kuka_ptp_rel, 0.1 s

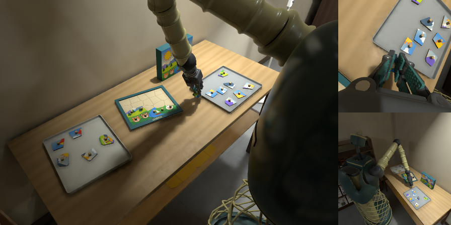R joints 119 1 -30 127 1 -2 85, 427 -538 73, -23 -39 -89, -96 25 14, 11. Torso joints 703. Base. Camera 307 462 859, 19 -69 -69, -96 -27 0

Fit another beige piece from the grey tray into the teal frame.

PTP_REL {A1 3.28, A2 3.61, A3 1.98, A4 -0.53, A5 -3.86, A6 -0.91, A7 -4.63}
GRIP(0.0)
